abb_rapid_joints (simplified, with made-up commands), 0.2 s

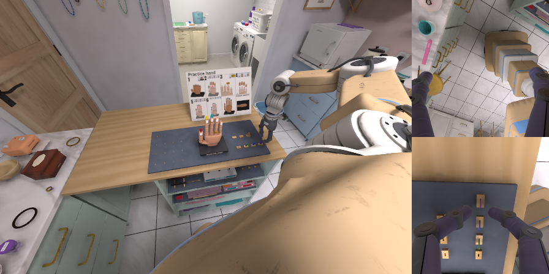R joints 105 84 -128 89 -68 -2 -55, 248 -601 69, -4 -6 -100, -86 50 0, 20, tips 0 -19 146, 0 18 147. L joints 158 36 -125 112 -84 52 -118, 305 298 416, 0 0 -100, 0 -100 0, 126, tips 0 75 146, 0 -74 147. Torso joints 596. Base. Head -40 48. Camera 75 -53 614, 51 -43 -74, -65 -76 0
T_ROB_R: MoveAbsJ [104.7,84.4,-128.4,89.3,-68.3,-1.7,-55.0], v10, fine, tool0;
T_ROB_R: g_MoveTo 20.3;
T_ROB_R: Set_thumb [0.0,-18.7,145.8];
T_ROB_R: Set_index [0.0,18.2,146.6];
T_ROB_L: MoveAbsJ [158.3,35.6,-124.6,111.8,-84.0,51.8,-118.2], v10, fine, tool0;
T_ROB_L: g_MoveTo 126.1;
T_ROB_L: Set_thumb [0.0,74.6,146.0];
T_ROB_L: Set_index [0.0,-74.0,146.6];
Set_torso [596.5];
Set_base [0.0,0.0,0.0];
Set_head [-40.3,47.9];

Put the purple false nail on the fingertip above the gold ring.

T_ROB_R: MoveAbsJ [101.8,83.1,-129.5,88.5,-64.4,-1.3,-54.4], v80, fine, tool0;
T_ROB_R: g_MoveTo 11.5;
T_ROB_R: Set_thumb [0.0,-14.7,145.8];
T_ROB_R: Set_index [0.0,13.2,146.6];
Set_base [0.0,0.1,0.0];
